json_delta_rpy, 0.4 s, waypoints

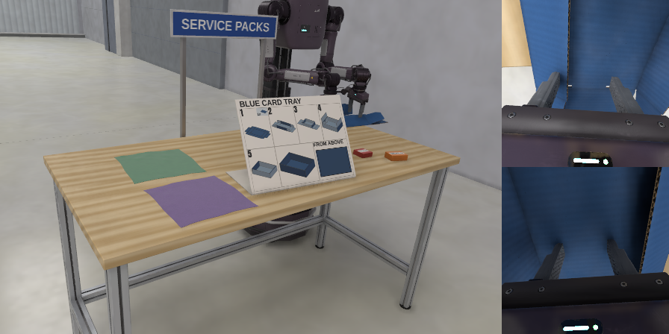R 348 -8 15, 0 0 -100, 100 -10 0, 60. L 404 144 51, -10 11 -99, -99 8 11, 70. Base. Camera 1780 -1538 533, -75 55 -37, 57 82 7

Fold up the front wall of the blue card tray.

{"right": {"position": {"x": -0.6, "y": -1.4, "z": -13.0}, "rotation": {"roll": -0.2, "pitch": 0.1, "yaw": -0.1}, "grip": 0.55}, "left": {"position": {"x": -4.0, "y": 0.6, "z": -9.7}, "rotation": {"roll": 0.4, "pitch": 2.1, "yaw": -0.2}}}
